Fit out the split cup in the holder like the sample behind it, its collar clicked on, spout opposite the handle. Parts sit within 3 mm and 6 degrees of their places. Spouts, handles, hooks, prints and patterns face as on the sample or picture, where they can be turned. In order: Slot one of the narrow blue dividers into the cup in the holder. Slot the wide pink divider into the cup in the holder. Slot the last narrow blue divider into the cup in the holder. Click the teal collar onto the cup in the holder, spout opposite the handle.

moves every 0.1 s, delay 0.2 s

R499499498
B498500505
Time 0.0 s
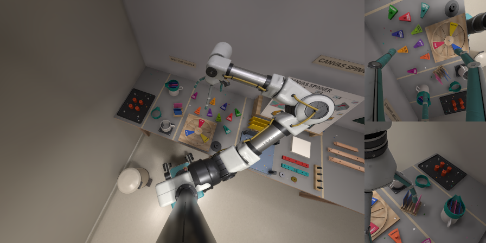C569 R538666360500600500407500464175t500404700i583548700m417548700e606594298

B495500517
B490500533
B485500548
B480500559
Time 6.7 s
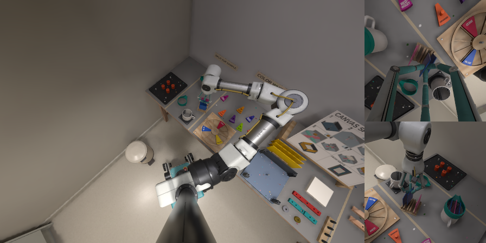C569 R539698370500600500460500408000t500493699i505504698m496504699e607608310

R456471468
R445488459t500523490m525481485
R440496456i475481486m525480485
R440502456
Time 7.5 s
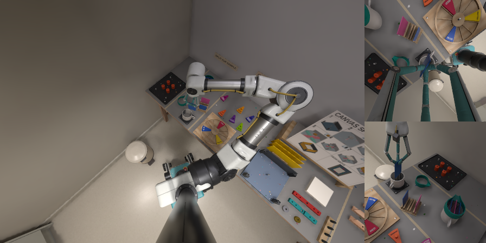C569 R510684349501600501460501408000t500494699i505504698m496504699e589590311

R495515495i474483485m527483484e505518513
R499509498
R499505498
R499503499
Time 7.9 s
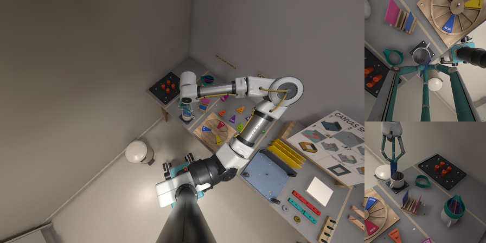C569 R505691346501600500460500408000t500494698i504504698m497504699e588595316

hold
hold
hold
hold
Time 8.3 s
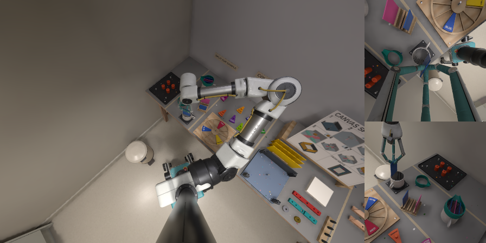C569 R505692346500600500460500408000t500494698i504504698m497504699e588595316

R499499498
hold
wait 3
R500500499500503501500
R500501500500505501500
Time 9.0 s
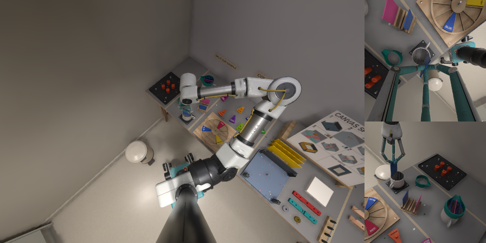C569 R505693345500600500460500408000t500494698i504504698m497504699e588595316

R500502500
R499503499
R499506499
R499511498
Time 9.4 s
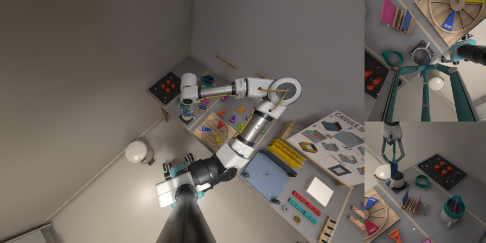C569 R505693346499600500456500410000t500494698i504504698m497504699e589595316

R499519498
R499528498501500500500
R500535498
R500538499
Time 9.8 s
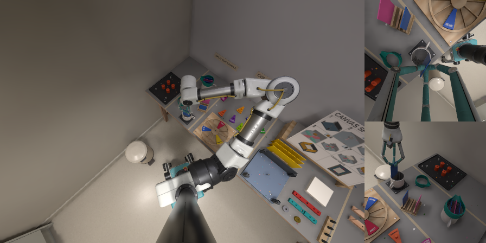C569 R505699346499600500456500410000t500494698i504504698m497504698e588597318

R500533499
R499526498
R500518498
R499512498
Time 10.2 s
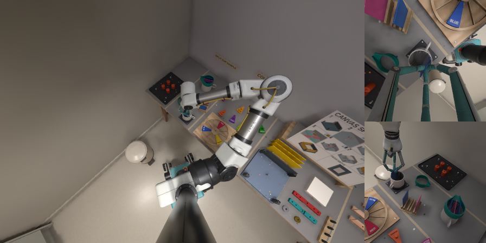C569 R505710346499600501456500410000t500494698i504504698m497504698e586600321

hold
hold
hold
R500501499t500512496i486491494m514491494
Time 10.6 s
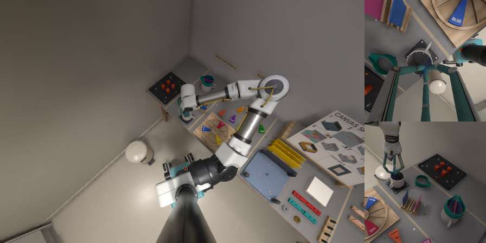C569 R505712346499600501456501410000t500494698i504504698m497504698e585601323

R500500499t500499500i500500501m500500501
R500499499i501500500m499500500
Rt500498500i501500500m499500500
R499499499t500499500i501500499m499500499
R499496499t500498500i502501500m498501500
R499487499t500491500i508503500m491504500
R502477501t500487500i511505500m488505500
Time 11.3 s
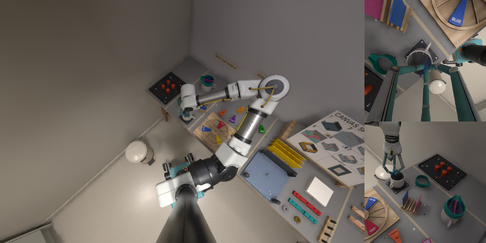C569 R505712346499600501456500410004t500491699i506506698m495506699e586600322

R514472511500499500500t500490501i510504501
R528473522500498500500m494502501
R542481535500497500500
R551490543500496499500
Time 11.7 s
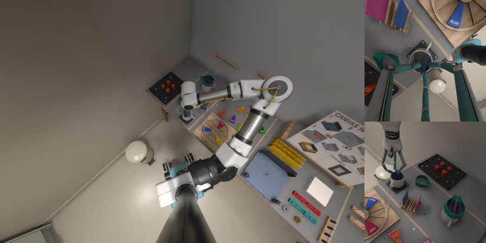C569 R508705348499600501456500410028t500479699i517510699m484511699e591600319

R556496547500495499500
R557498548500495499500
R557499547500495499500e525526495
R554500545501495498500e520523497
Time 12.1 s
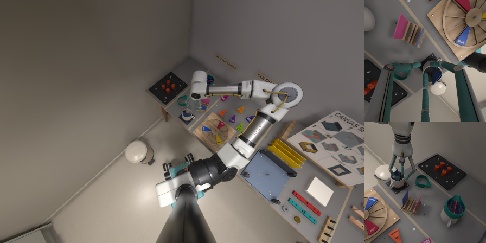C569 R524702363499600500461500408030t500479700i518510699m482511700e602607315

R546504537
R534508528
R520509516501499499500
R509508507
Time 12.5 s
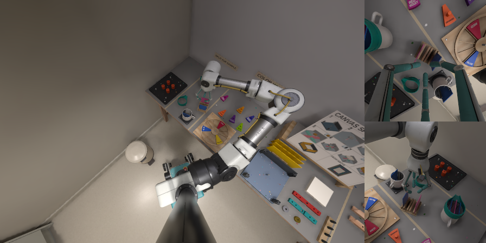C569 R541703377500600500465500406029t500479700i518510699m482511700e607614314

R502506501
R499504499
R499503499
R499502499
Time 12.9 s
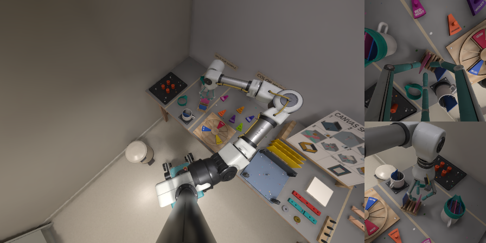C569 R545706381500600501466501406029t500479700i518510699m482511700e607615315

hold
hold
hold
R499503499t500503500i498499500m503498500
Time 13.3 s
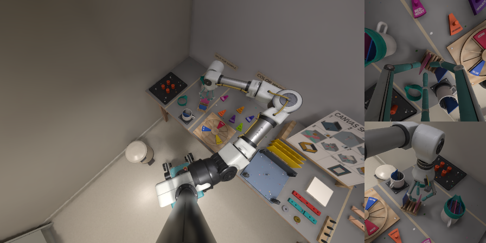C569 R544707381500600501466501406029t500479700i518510699m482511700e607615315

R499508499t500506500i496498500m505497500
R499513499m505497500
R499514499t500506500i496497500m505497500
R499511498t500506500i496497500m505497500
Rt500506500i496497500m505497500
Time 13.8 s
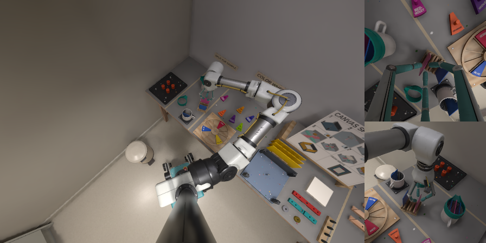C569 R544710381500600501466501406019t500485700i514509699m487508700e607616316

Rt500506500i496498500m505497500
R500500499t500506500i496498500m505497500
Rt500501500i496498500m505496500
R500498499i495497500m501499499
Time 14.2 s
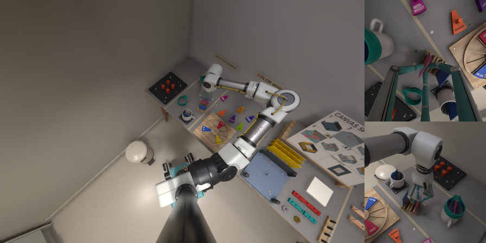C569 R544712381500600501466501406007t500492700i510506700m492505700e607617316

R499489498i495497500
R499477498i495497500
R498459498t500507498i494496497m508495497
R496445495500501500500t500516494i483490491m519488492
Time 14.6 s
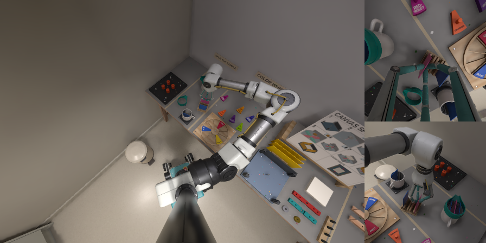C569 R544711381500600501466501406005t500491700i507504700m493505700e607616315

R485441487500502500500t500525489i473484484m529483485
R474445478t500526488i471482483m529482484
R460461467499503500500m528481484
R451477460499503500500t500524489
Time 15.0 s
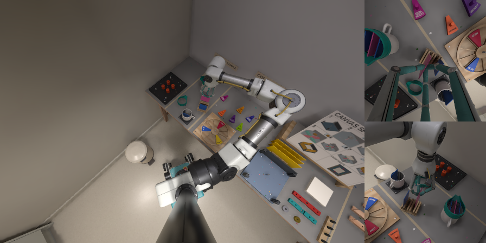C569 R542694379500600501465501406000t500494699i504503699m496504699e606609312

R445490455499504500500
R443496453499504500500
R444499453
R447502456500503500500e474483506
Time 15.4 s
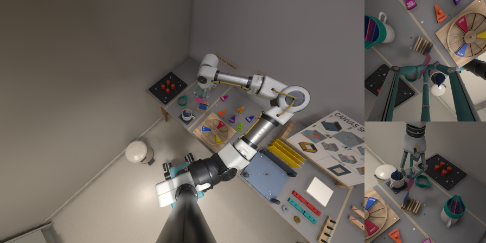C569 R526687366500600501461501408000t500494699i504503699m497504699e598600312

R456508463
R468513473499502501500
R482513484499501501500i472481484m528480484
R492510492
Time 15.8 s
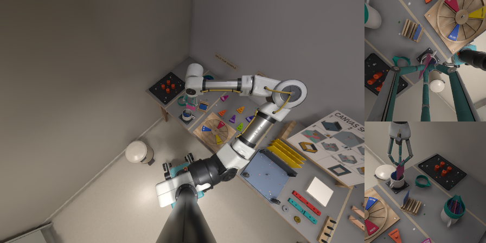C569 R510688352501600501458501409000t500494699i504503699m497504699e590594314

R497507497
R499505498
R499503499
R500502499
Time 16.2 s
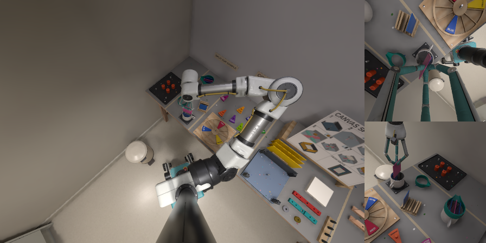C569 R507692349500600500458500409000t500494699i504503699m497504699e588594316

hold
Rt500523490i472480484m527479484
hold
hold
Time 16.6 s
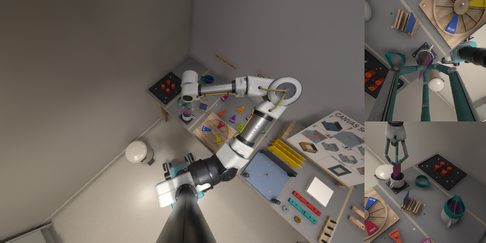C569 R507693349500600500458500409000t500494699i504503699m497503699e588595316

R499500499499502498500e498503504
R498501500499504497500e494505508
R498501500499504497500e496509510
R498502500
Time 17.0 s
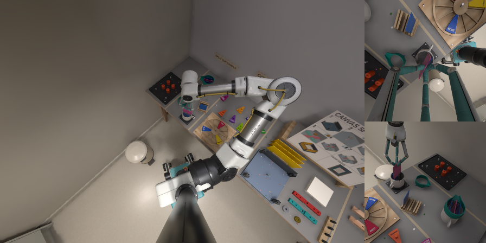C569 R507693350502600499456500410000t500493699i504503699m497503699e587595317

R500505499
R500510499
R499519499i473480484m526479484
R499527499
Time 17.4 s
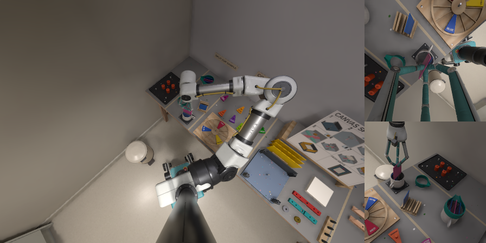C569 R507695350503600499454500411000t500493699i504503699m497503699e587597319

R500535499e498516513
R500538499e498518514
R500534498
R500526498
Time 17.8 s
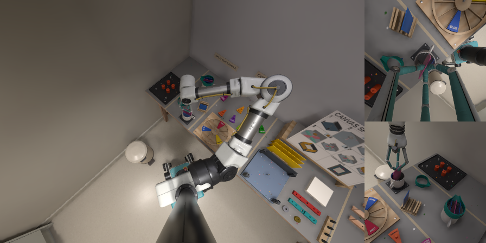C569 R507705350503600499454500411000t500493699i504503699m497503699e586601322

R500518499
R500512499500500500500
hold
hold
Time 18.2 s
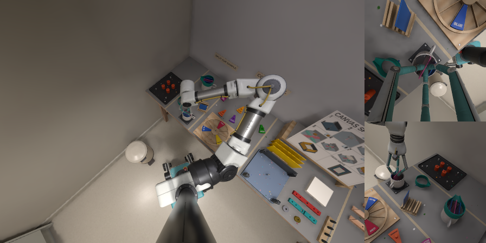C569 R507712350503600499454500411000t500493699i504503699m497503699e585603325

Ri474479484m525478484
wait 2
R500501499t500512495i486489493m513489493
R500499499t500501500i500500501m500500501
Rt500499500i501501500m499501500
R500499499t500499500i501501500m499501500
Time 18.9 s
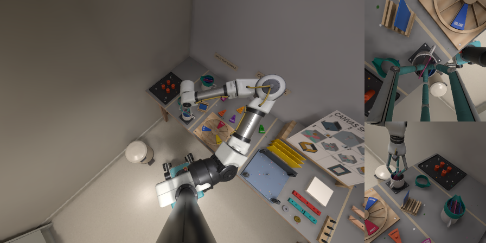C569 R507712350503600499454500411000t500492699i505503699m496503699e585603325

R499499499t500498499i502500499m499500499
R499496499t500498500i502501500m498500500
R499488499t500491500i510505500m490504500
R502479499t500488500i515508500m484507500
R513473504501499500500t500491500i512506500m486506500
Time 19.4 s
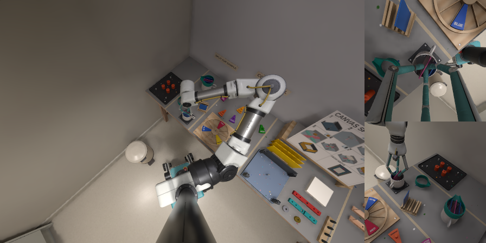C569 R507711350503600498454500411009t500488699i509506699m493506699e585603324

R527472510501497500500i505503500m494503500
R543479517502495500500m500500501
R555488522503493501500i499499500
R560496524504493501500
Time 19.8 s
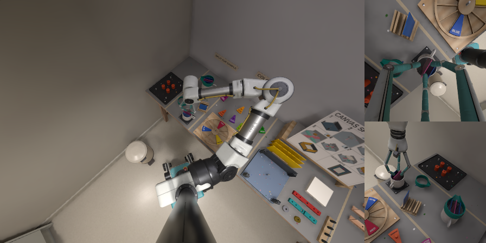C569 R515702353503600500457501410032t500479699i520512699m480511699e593603319

R559500523503493500500
R549505519503494500500
R536508514502496499500e526527489
R520510508
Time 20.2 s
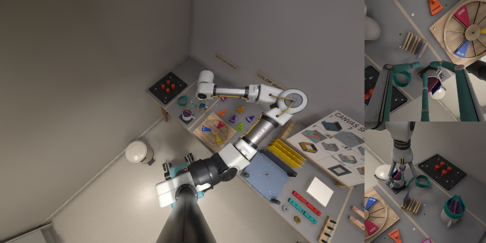C569 R533702362501600503464503407031t500479699i519511699m481511700e609612311

R508508503
R502506500
R499504499
R499503499
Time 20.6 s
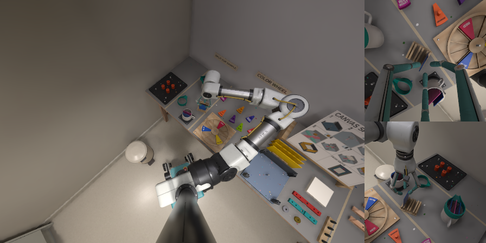C569 R538705364502600504466504406031t500479699i519511699m481511700e612617310

R499502499
hold
hold
hold
